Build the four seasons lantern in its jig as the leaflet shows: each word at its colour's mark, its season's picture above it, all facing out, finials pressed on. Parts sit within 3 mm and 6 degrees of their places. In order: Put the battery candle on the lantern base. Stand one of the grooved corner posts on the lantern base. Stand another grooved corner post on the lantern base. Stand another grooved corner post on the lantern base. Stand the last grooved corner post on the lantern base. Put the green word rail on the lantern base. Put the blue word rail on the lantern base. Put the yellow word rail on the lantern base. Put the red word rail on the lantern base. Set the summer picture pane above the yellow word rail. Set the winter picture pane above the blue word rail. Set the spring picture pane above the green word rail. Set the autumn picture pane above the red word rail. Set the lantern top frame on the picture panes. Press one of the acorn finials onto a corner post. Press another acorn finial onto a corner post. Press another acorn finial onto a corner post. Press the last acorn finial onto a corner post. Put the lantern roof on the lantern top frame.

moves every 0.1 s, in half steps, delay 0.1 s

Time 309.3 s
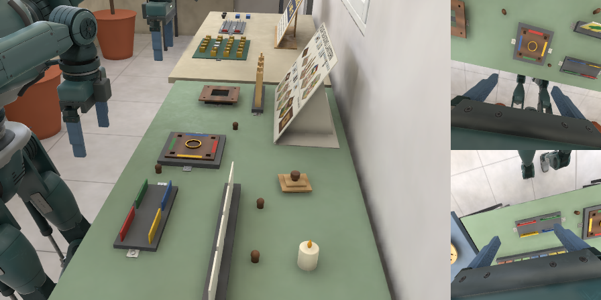C530 R434596430500600499510501600110e396553367 L458581518500600500491500400110e428534588

hold
R500506500 L500506500
R500520500e500518500 L500520500e500518500
R500536500e500536500 L500536500e500536500
R500542500e500544500 L500542500e500544500
R500534500e500538500 L500534500e500538500
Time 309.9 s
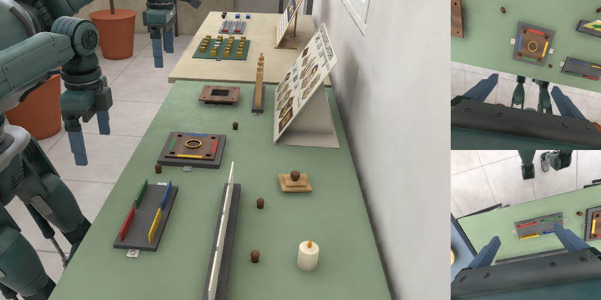C530 R434602430500600499510501600110e396557367 L458586518500600500491500400110e428538588

R500522500e500524500 L500522500e500524500
hold
R500500500
hold
hold
B501500500
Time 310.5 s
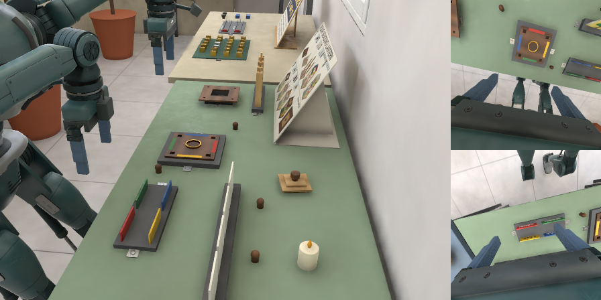C530 R434605430500600499510501600110e396562367 L458590518500600500491500400110e428543588

B508504500
L500500500 B520511501
B534519501
B544524502
B549527502
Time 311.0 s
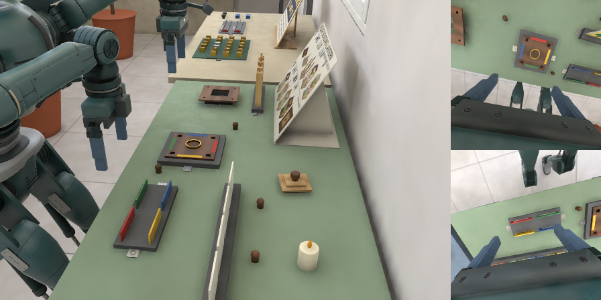C530 R445605435500600500509500600110e404563371 L469590523500600500491500400110e436543591

B547526502
B541523501
B531517501
B517509501
hold
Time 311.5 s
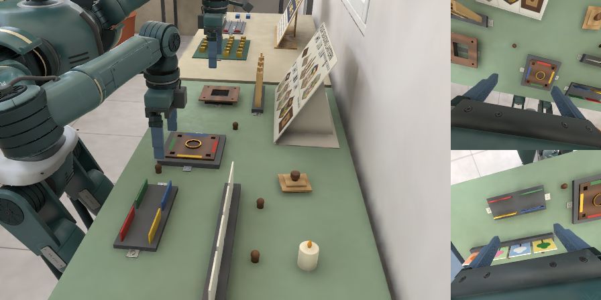C530 R469606445500600499509501600110e429563381 L492590534500600499491499400110e460543602

hold
hold
hold
hold
hold
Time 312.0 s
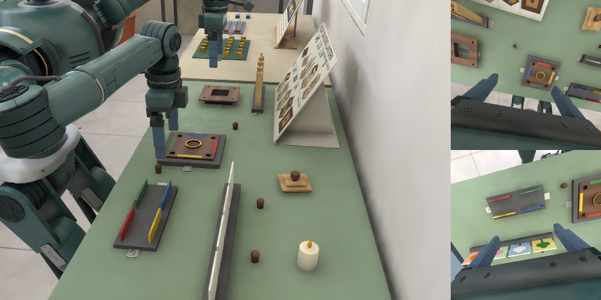C530 R468606445500600499509501600110e430563382 L492590534500600500491500400110e461543603

hold
R511504493500502498460 L496502509500498500500
R523508486499502496460 L493502522500496500500
R543512475499504494460 L488504544500492500500
R562518466500506492463 L481504564500486500500
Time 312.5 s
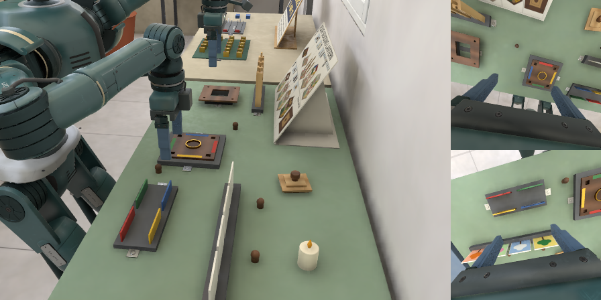C530 R472606443502600499510501600094e430563382 L491590537500600500493500400110e460543605

R582524455500508490500 L476508584500482500500
R592526448497510486500 L472508595500480500500
R598528445497510486500 L469508600500480502500e429528571
R598528445497510486500 L469508600500480502500
R599528443496510484500e517506510 L471508598500480502500
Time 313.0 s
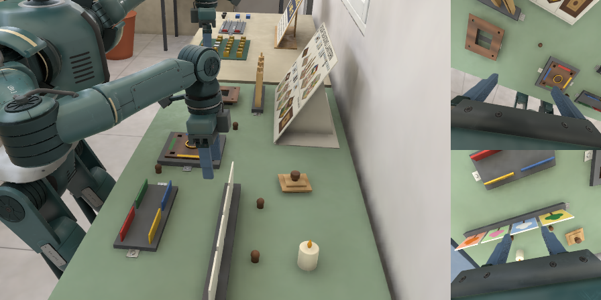C530 R495613430511599498518500598062e432567382 L483592561500600499511499401110e445550622

R599528443496510484500 L473510591502482501500
R599526443496510484500 L477520576502486500500
R599526443496510484500 L484530553502490500500
R600526444496510484500 L491532529500494502500
R598526445494510485500 L497526511
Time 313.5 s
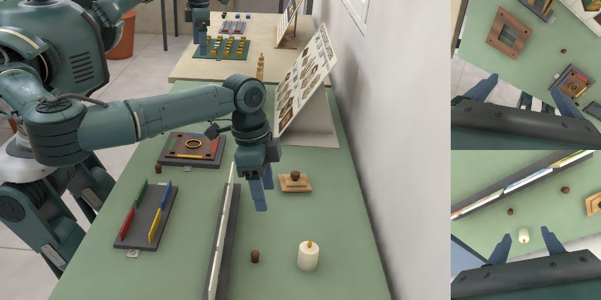C530 R521620415523597493528500596062e439570387 L478598581500600500524500403110e428561634

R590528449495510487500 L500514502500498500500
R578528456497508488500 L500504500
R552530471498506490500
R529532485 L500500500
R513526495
